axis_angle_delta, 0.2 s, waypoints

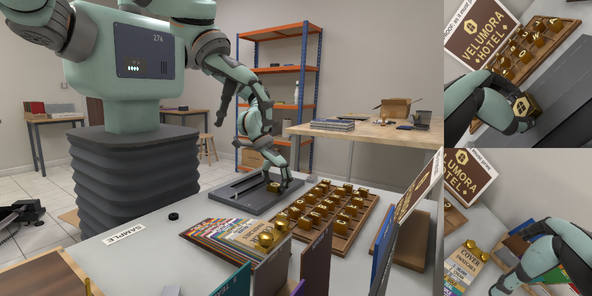R 467 -86 250, 0 0 -100, 100 0 0, 81, tips 13 -10 103, 18 89 104, 3 90 105. L 378 209 32, 1 -1 -100, -100 0 -1, 30, tips 12 -17 104, 17 -60 105, 3 -60 105. Base. Camera 713 -421 303, -64 74 -22, 76 65 0

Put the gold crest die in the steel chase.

right position: 0.0 0.0 0.0; rotation: 0.27 -0.78 -0.56 0.1
left position: -0.1 0.0 -0.1; rotation: 0.91 -0.36 -0.21 0.2; gripper: 1.6; thumb: 0.1 -1.7 -0.4; index: 0.0 1.1 -0.3; middle: 0.0 0.5 -0.2
base: 0.1 0.0 0.0
